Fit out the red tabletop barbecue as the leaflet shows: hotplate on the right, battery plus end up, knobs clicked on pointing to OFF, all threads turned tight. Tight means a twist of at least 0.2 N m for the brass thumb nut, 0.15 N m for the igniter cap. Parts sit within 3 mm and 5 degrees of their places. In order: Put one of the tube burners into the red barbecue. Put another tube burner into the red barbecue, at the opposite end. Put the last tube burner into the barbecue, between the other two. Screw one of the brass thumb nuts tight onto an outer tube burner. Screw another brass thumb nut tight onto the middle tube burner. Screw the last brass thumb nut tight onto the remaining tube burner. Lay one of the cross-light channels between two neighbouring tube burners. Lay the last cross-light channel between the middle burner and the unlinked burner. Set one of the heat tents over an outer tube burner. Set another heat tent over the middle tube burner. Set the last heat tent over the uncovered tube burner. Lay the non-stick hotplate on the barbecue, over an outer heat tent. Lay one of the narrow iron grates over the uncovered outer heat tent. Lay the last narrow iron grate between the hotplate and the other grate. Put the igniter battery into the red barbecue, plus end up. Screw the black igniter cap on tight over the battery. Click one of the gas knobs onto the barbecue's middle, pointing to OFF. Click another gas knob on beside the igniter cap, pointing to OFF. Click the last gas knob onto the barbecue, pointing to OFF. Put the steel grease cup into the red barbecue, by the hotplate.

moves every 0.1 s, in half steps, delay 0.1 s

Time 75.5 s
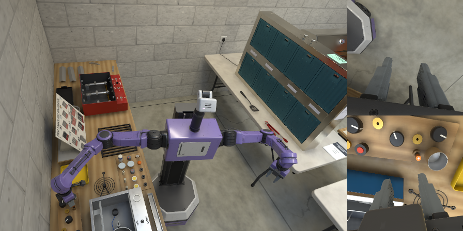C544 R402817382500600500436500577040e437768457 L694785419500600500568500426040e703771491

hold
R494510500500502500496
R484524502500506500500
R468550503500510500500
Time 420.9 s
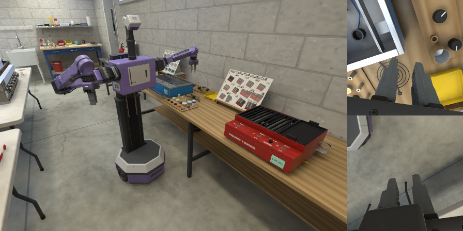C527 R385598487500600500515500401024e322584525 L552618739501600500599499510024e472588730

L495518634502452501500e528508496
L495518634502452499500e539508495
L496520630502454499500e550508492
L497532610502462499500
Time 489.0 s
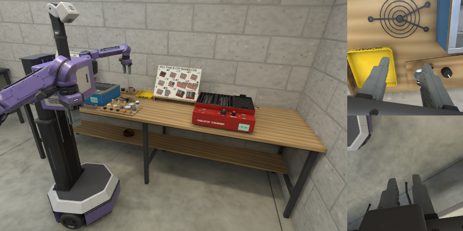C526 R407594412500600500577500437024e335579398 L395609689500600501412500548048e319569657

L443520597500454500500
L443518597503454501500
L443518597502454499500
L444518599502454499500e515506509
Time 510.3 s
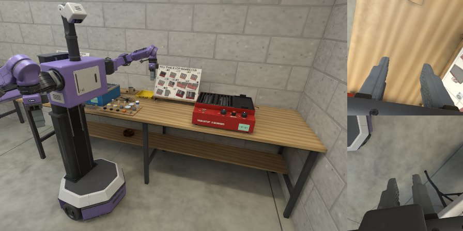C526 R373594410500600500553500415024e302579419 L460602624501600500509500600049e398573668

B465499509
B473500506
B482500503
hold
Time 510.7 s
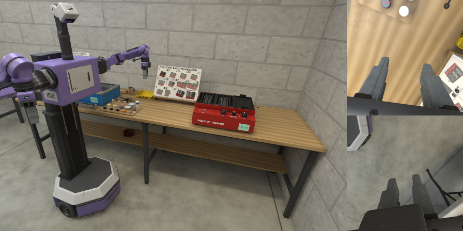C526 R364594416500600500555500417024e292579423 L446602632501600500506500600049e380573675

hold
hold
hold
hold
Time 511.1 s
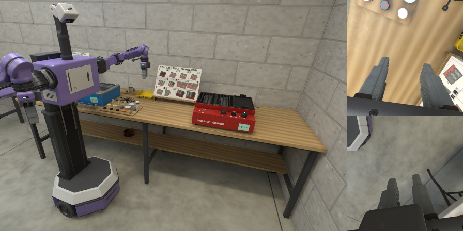C526 R364594416500600500555500417024e290579424 L446603632500600500506500600049e378573676

hold
hold
hold
L498492508500496500500
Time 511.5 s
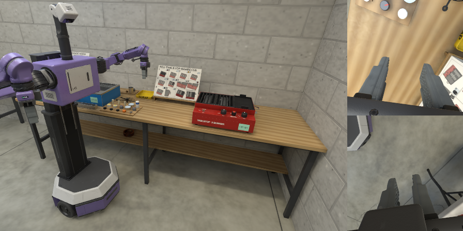C526 R364594416500600500555500417024e290579424 L445602632501600500506500600049e378573676

L490484521500492500500
L477490550500480500500
L465504576500468500500
L458516598500458500500
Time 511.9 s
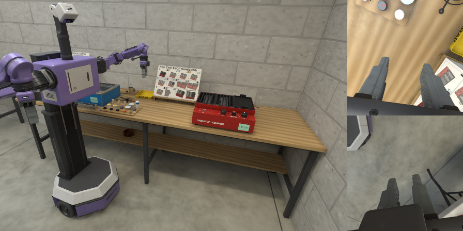C526 R364594416500600500555500417024e290579424 L443601637501600500499500600049e375572676

L451518606500454500500
L451520609500454500500
L451520609500454500500
L452520608500454500500
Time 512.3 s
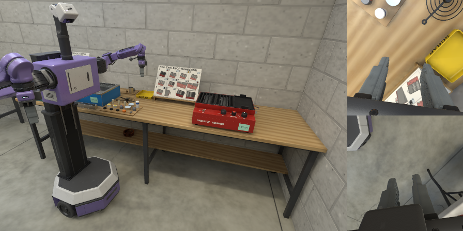C526 R364594416500600500555500417024e290579424 L435604655501600500472500596049e359574677

L452520608501454502500e433514488
L451520609501454502500e439516486
L451520609501454502500e454516487
L452520611500454500500
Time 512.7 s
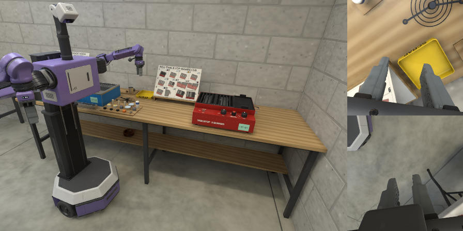C526 R364594416500600500555500417024e290579424 L427608674500600500447500585049e347576675

L452520608500452500500
L452520608502452499500
L452520608503454501500
L452520608503454501500e487514494
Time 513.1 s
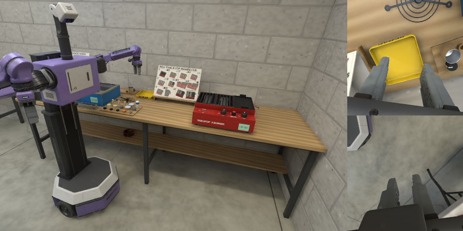C526 R364594416500600500555500417024e290579424 L418611693501600500425501566049e340578673

L452520608500454500500e496516498
L452520611500454500500
L452520611500454500500
L454520610503454501500
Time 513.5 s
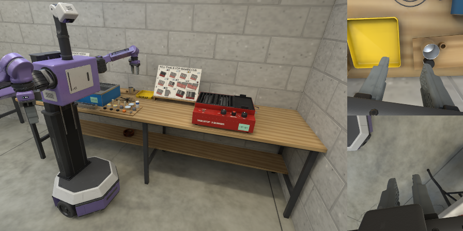C526 R364594416500600500555500417024e290579424 L410615712500600499410501543049e339580672

L455524604503454501500e520512506
L464538585503464501500
L475554561502474499500
L488552534502486499500
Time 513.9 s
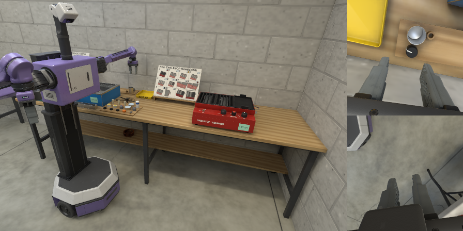C526 R364594416500600500555500417024e290579424 L402620729500600499402500520049e342582673

L498538515
L502518503
hold
hold
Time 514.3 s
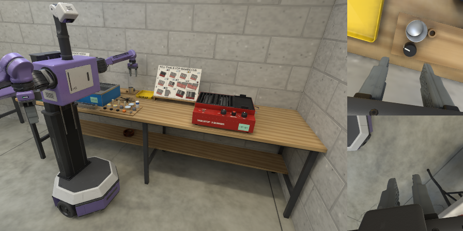C526 R364594416500600500555500417024e290579424 L401627732501600500401501515049e343585673

hold
L499510506
L496524509
L494548520e514528500
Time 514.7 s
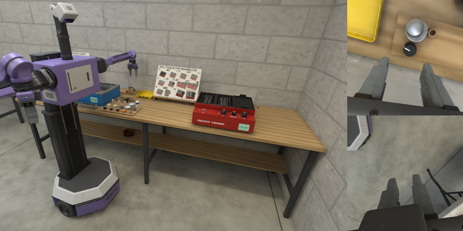C526 R364594416500600500555500417024e290579424 L401627733501600500401500515049e343585673

L492570529e518538498
L490588537e524544497
L490596537e528540499
L490586532e525532498
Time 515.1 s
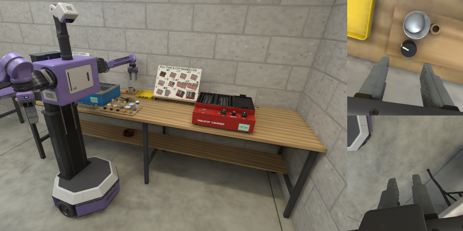C526 R364594416500600500555500417024e290579424 L399639737501600500401501515049e345591673

L492568524e521524499
L495544515
L497528507
hold
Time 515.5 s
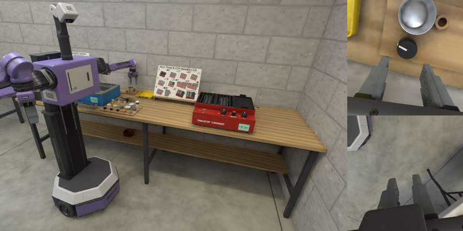C526 R364594416500600500555500417024e290579424 L398651741501600500401501515049e350596673

L500506500
hold
hold
L498490489
L497490481
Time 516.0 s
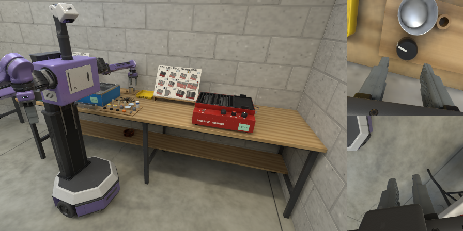C526 R364594416500600500555500417024e290579424 L398652741501600500401501515049e350596673

L496522479
L499562487e498528489
L498582494e509532492
L502572499e514532491
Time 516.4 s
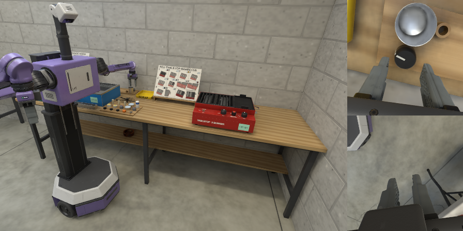C526 R364594416500600500555500417024e290579424 L398657738501600500401500515049e347598671

L500550500
L500532500
L499516498
hold
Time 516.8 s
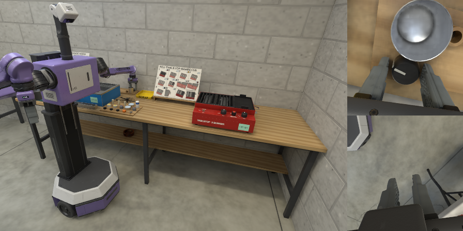C526 R364594416500600500555500417024e290579424 L398666738501600500401501515049e349602670

hold
hold
hold
L500500500500500500481
hold
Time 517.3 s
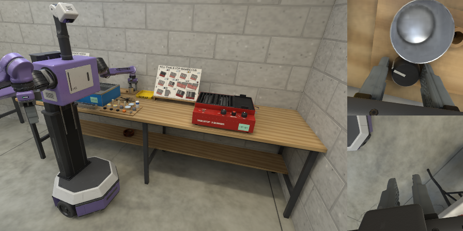C526 R364594416500600500555500417024e290579424 L398666738501600500401501515049e349602670

hold
hold
L500496500
L500482500
L500462500
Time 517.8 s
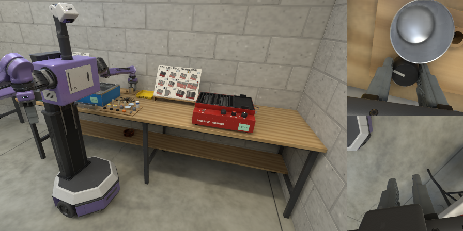C526 R364594416500600500555500417024e290579424 L398666738501600500401500515038e349602670

L501428497e488478507
L503398493500504500500e482464509
L512378481500516500500e479460508
L523378462501530502500e478460507
